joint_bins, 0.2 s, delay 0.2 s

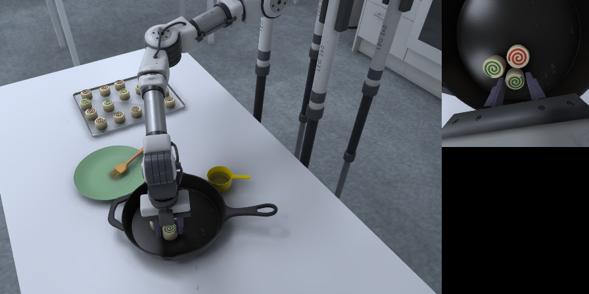R joints -1 83 -104 68 -91 75 1, 751 352 781, 0 0 -100, -93 37 0, 43. Torso joints 669. Base. Camera 921 905 1590, -37 -63 -68, -87 50 0

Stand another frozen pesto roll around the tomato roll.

129 130 129 130 129 130 129 100 128 128 128 128
